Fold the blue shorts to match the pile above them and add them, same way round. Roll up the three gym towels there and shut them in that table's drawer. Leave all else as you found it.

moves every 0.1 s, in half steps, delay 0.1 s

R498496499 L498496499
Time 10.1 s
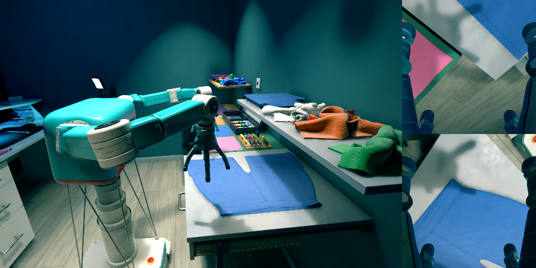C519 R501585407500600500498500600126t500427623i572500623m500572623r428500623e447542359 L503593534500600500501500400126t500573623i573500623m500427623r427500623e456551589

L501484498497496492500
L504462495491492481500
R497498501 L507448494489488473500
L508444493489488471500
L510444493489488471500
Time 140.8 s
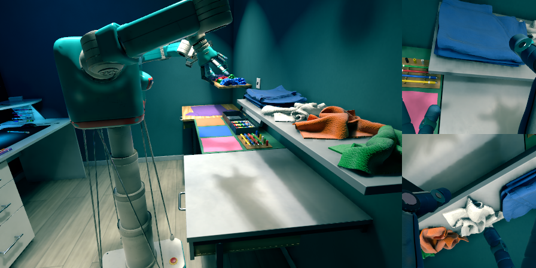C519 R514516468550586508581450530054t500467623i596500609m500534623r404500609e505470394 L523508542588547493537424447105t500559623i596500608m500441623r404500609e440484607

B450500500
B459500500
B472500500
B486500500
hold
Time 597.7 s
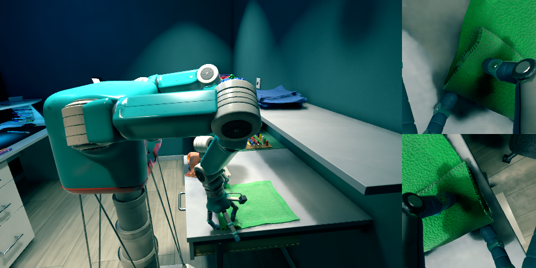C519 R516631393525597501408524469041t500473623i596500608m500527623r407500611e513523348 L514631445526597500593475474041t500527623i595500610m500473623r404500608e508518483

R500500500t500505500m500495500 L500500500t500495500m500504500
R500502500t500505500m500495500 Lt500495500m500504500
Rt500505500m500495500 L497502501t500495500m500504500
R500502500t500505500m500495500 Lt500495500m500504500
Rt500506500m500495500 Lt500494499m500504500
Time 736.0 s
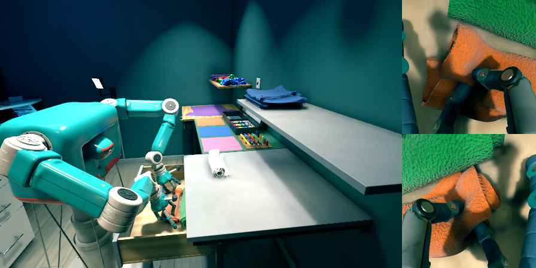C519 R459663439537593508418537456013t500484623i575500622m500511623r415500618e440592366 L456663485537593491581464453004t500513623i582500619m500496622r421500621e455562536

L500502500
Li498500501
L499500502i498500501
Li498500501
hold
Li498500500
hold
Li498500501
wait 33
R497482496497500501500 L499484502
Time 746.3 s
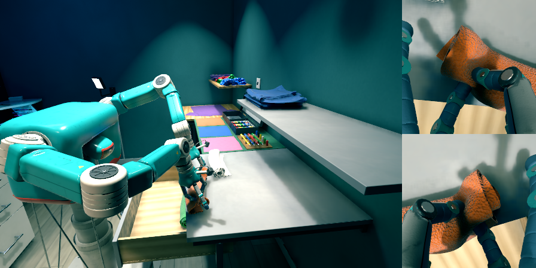C519 R491620415529596505414528457013t500485622i575500622m500511623r416500618e442565348 L490620461529596494583472453004t500513623i575500622m500496622r425500622e452529520

R465516499498502504500 L465516499500500504500
R461508497498502508500 L461508497503500508500
R459506498498500508500 L461506499502500510500
R463504498499500511500 L462504500502498510500
R480500500497500521500 L479500501504498520500
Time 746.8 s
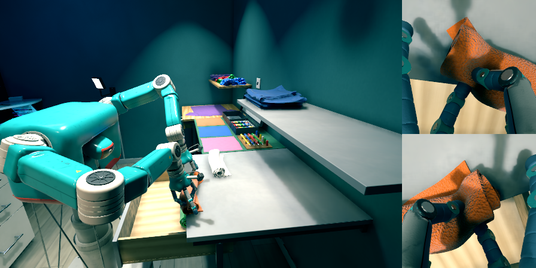C519 R481624414524597504413523457013t500485622i575500622m500511623r416500618e441567346 L480624461523597495585477452004t500513622i575500622m500495622r425500622e452529520

R496494498495500529500 L497494501507500528500
R503492499494500532500 L504494502509500533500
R504490500493500534500 L502494501508500535500
R506492501493500534500t500526482 L506494501508500535500
R509496500495500535500m500462464 L510496502508500535500
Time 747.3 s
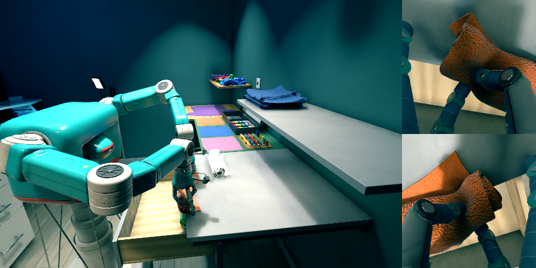C519 R480623414496600499410496457012t500487621i575500622m500512624r416500618e444566352 L479623461496600502588504452003t500512622i575500622m500495622r425500622e454535519

R510498498495500535500 L508500502508500535500
R509496500493500534500 L510500502509500533500
R512500499494500532500 L514502504507500532500
R516504499494500532500 L516504503507500532500t500474481
R516504499494500528500t500523484m500460463 L516506503507500528500
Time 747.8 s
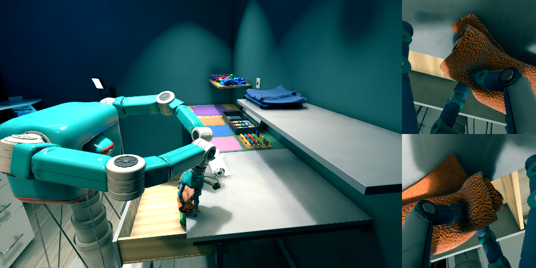C519 R482624414465593494416466458012t500489620i575500622m500514625r416500618e448568366 L481624461465593508582534454003t500511621i575500622m500495623r425500622e456548511

R514502498495500524500 L516506503507500523500
R510502498495500520500 L512504503506500520500
Rm500459462
R502498496498500504500
R500496496 Lm500537462
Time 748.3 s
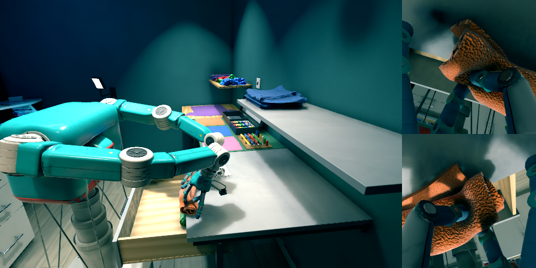C519 R484625415450586492423451459011t500490620i575500622m500514625r416500618e449569383 L483625460450586511574550455003t500510621i575500622m500494623r425500622e452562495

hold
R504498495499500497500t500519487i501500499m500461465r498500499 L506500507502500496500t500478484i501500499m500534466r499500499
R518498495500500491500t500502497i508500496m500480484r496500497 L516502508500502491500t500495495i509500495m500515486r492500496
R525498494501500489500t500477504i517500490m500514498r491500493 L526502510499504488500t500522502i514500492m500483499r483500490
R522500495501500489500t500465503i515500490m500531498r492500494 L524502509499502488500t500536502i516500491m500460500
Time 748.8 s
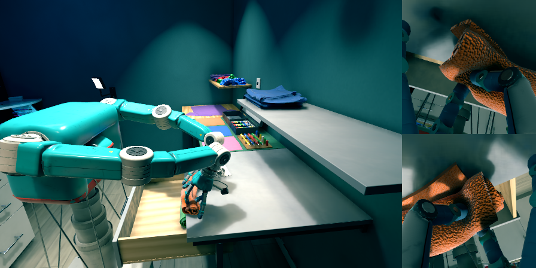C519 R487625415453588492421454459015t500486620i580500620m500515624r414500617e449569384 L486625461453588511575546454005t500511620i579500620m500493622r420500620e452562495

R519500498501500487500t500467501i513500490m500536499r493500494 L520502505500502487500t500537502i513500491m500456501r487500491
R516498499501500487500t500480499m500525499r494500495 L518502504498502486500t500533500i509500493m500471500r492500494
R518498500501500487500t500495500m500510499 L518506504497502488500t500529499m500488499
R520500500503500484500m500501500 L521508503496500485500t500526499m500498500
R522498501504500482500 L521508503497500483500t500523499
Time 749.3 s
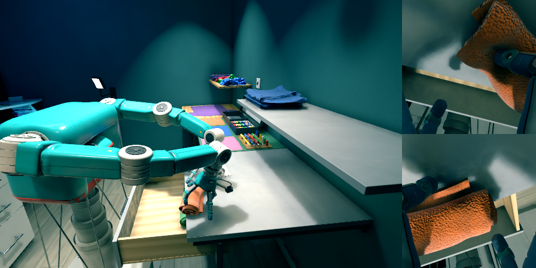C519 R492625414463593493417464458083t500451623i595500609m500548623r404500609e449568383 L491624462464593510579536451077t500543621i595500609m500453623r404500609e453559497

R521498499504500482500t500501500 L522508504497500483500
R522498499502500481500e502488481 L522508504497500483500t500515500
R522496499502500481500i501500500 L520506505497500483500
R522494501504500482500 L520502505497500483500t500507501
R520496500504500482500 L522502506497498483500t500503501
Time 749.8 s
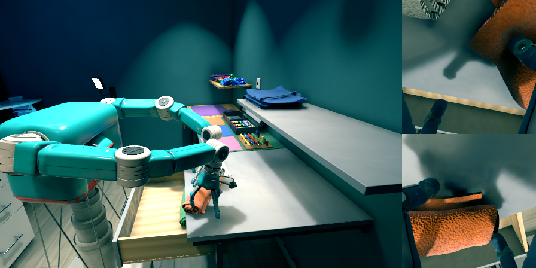C519 R499625414480598496412480457080t500453623i597500608m500547623r403500608e449565377 L497625462481598505584519449092t500559621i596500609m500453623r404500608e455553504

R521494499502500481500 L522500504497498483500t500498502
R522490499504500478500 L525494503495500478500t500496502
R520488500504500478500 L523492502495500478500t500494501
R510492498503500488500 Lt500494501
L502496501t500494500
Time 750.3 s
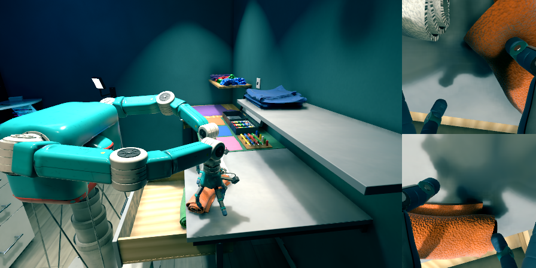C519 R505624414498600499410498457080t500453623i596500608m500547623r403500608e449564370 L504624463498600501586502449087t500554624i596500609m500453623r404500608e455548510

R500498500 Lt500494500
Lt500494500
Lt500495500
hold
Lt500498499
hold
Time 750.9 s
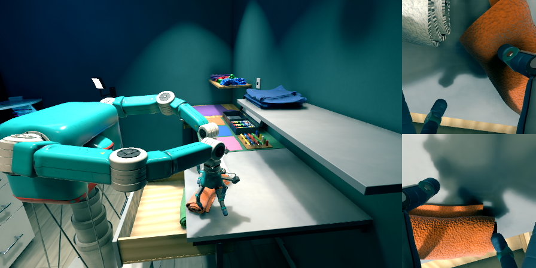C519 R505624414498600499410498457080t500453623i596500608m500547623r403500608e449564370 L504624463498600501586502450079t500545623i596500609m500453623r404500608e455548511

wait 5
Lt500501500
R498490499 L498490499
R498470495 L498470499
R491454491501502494500 L497454501498500495500
R472454489502504481500 L488452501495500482500e495440531
R454458490502506472500 L479458501493502472500e488426545
